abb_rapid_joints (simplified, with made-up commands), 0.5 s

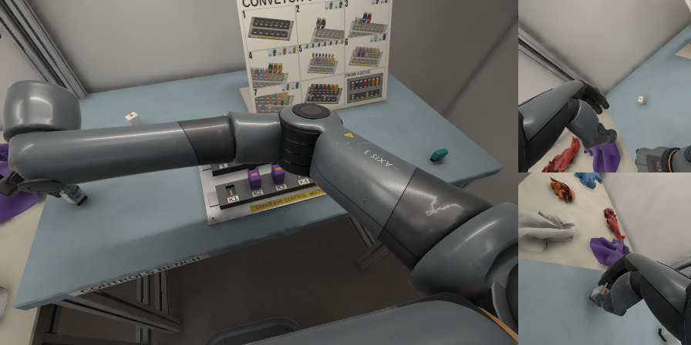R joints 81 4 -68 86 56 -65 36, 454 308 928, 1 0 -100, 46 89 0, 15, tips 17 30 123, 25 62 124, 6 61 125, -13 40 62. L joints 87 98 -54 116 94 -82 44, 542 302 1178, 0 0 -100, -100 -2 0, 42, tips 16 -17 123, 26 -76 124, 6 -76 125, -13 -40 67. Torso joints 567. Base. Camera 124 -15 1315, 61 -13 -79, -20 -98 0
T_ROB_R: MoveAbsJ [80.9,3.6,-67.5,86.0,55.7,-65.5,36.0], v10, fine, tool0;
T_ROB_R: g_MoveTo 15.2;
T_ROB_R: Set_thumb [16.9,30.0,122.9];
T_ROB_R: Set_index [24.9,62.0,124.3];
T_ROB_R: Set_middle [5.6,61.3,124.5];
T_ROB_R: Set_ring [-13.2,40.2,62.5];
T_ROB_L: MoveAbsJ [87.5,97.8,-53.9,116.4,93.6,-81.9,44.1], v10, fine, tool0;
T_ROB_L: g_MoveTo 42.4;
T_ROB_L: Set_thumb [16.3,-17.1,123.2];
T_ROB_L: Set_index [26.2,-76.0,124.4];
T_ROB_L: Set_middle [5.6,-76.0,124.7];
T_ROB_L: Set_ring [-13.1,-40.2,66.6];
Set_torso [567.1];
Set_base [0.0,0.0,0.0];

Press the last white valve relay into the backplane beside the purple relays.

T_ROB_R: MoveAbsJ [75.2,19.1,-61.5,105.8,63.6,-70.5,26.4], v200, fine, tool0;
T_ROB_R: g_MoveTo 0.5;
T_ROB_R: Set_thumb [22.3,69.9,102.1];
T_ROB_R: Set_index [22.9,39.2,114.5];
T_ROB_R: Set_middle [5.6,38.2,112.5];
T_ROB_R: Set_ring [-13.2,41.2,57.6];
T_ROB_L: MoveAbsJ [82.8,86.6,-60.4,117.0,76.1,-82.9,65.4], v200, fine, tool0;
T_ROB_L: g_MoveTo 42.8;
T_ROB_L: Set_thumb [16.4,-16.7,123.2];
T_ROB_L: Set_middle [5.6,-76.5,123.9];
T_ROB_L: Set_ring [-13.1,-40.2,66.7];
